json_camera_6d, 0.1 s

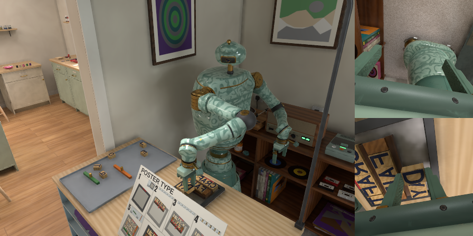R 57 319 1173, 4 90 43, -72 32 -61, 39. L 659 260 1621, 4 90 42, -76 30 -57, 110. Base. Camera 1711, -4 -90 -42
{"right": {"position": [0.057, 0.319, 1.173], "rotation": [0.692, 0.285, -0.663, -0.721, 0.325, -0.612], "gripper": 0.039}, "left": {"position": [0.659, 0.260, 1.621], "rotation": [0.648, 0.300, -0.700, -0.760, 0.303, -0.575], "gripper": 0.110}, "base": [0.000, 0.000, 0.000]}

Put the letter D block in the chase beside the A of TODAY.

{"right": {"position": [0.058, 0.328, 1.177], "rotation": [0.692, 0.284, -0.663, -0.721, 0.325, -0.613], "gripper": 0.030}, "left": {"position": [0.659, 0.260, 1.621], "rotation": [0.648, 0.300, -0.700, -0.760, 0.303, -0.575], "gripper": 0.110}, "base": [0.000, 0.000, 0.000]}
